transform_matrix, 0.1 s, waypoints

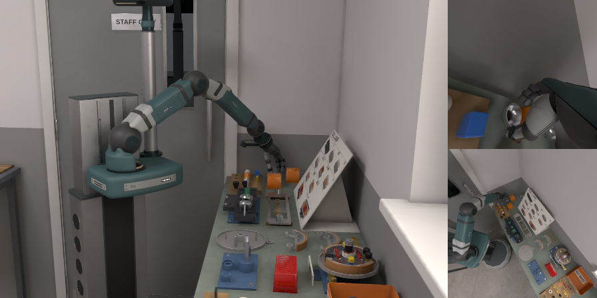R 108 702 25, 24 6 -97, -25 97 0, 59, tips 15 10 124, 24 84 125, 6 84 126. Base. Camera 1625 -812 627, -76 61 -23, 62 78 1
matrix: -0.936 -0.253 0.245 0.108 -0.245 0.967 0.064 0.702 -0.253 0.000 -0.967 0.025; gripper: 0.059; thumb: 0.015 0.010 0.124; index: 0.024 0.084 0.125; middle: 0.006 0.084 0.126
base: 0.000 0.000 0.000

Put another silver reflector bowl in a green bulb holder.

matrix: -0.939 -0.241 0.245 0.108 -0.234 0.971 0.058 0.702 -0.252 -0.003 -0.968 0.008; thumb: 0.015 0.009 0.124; middle: 0.006 0.085 0.126
